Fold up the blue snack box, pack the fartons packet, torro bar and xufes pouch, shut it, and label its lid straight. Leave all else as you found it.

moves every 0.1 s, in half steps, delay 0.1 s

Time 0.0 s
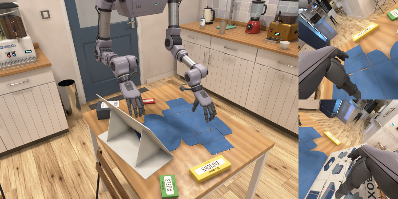C530 R477641475500600500554500416096t515488623i526605624m505606625r484606622l460602603e427601567 L565673502500600500446500584096t515512623i526395624m505394625r484394622l460398603e535598599

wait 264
L502500500
L509500502499498496500
L519500504496496491500
L528500506492492485500
L538500505492492481500
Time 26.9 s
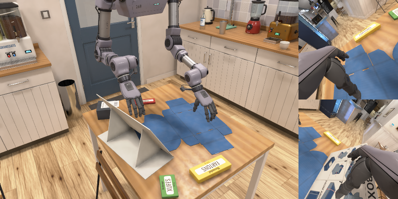C530 R477641475500600500554500416096t515488623i526605624m505606625r484606622l460602603e427601567 L567673503503600499445503583096t515512623i526395624m505394625r484394622l460398603e535599599

L546496505488492476500
L553490506485492473500
L555486508482492469500
L555480506478496468500
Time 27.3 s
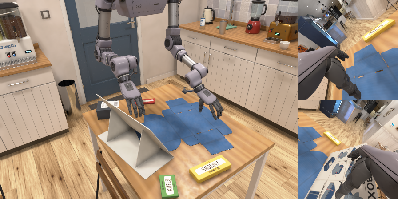C530 R477641475500600500554500416096t515488623i526605624m505606625r484606622l460602603e427601567 L577672504519598491441518579096t515512623i526395624m505394625r484394622l460398603e534599602

L550474505476502467500
L546470505476508467500
L538468505476514469500
L526468506477520471500
